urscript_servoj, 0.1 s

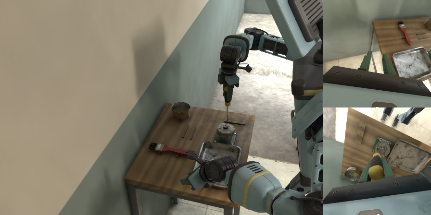R joints 103 33 -79 117 -86 100 -131, 382 -113 232, 0 0 -100, -57 82 0, 29. L joints 41 93 -40 128 -110 35 21, 438 367 179, 64 -30 -71, -42 -91 1, 31. Torso joints 495. Base. Camera 209 1133 1053, 30 -76 -57, -94 -33 -7
servoj([1.7894, 0.5805, -1.3819, 2.0338, -1.4977, 1.7398, -2.2880]) # right
rq_move(188) # right
servoj([0.7089, 1.6159, -0.7043, 2.2256, -1.9248, 0.6100, 0.3605]) # left
rq_move(183) # left
set_torso([0.495])
set_base([0.000, 0.000, 0.0000])

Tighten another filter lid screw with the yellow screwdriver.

servoj([1.7818, 0.5862, -1.3871, 2.0384, -1.5079, 1.7327, -2.2156]) # right
rq_move(253) # right
set_base([0.000, 0.000, -0.0001])
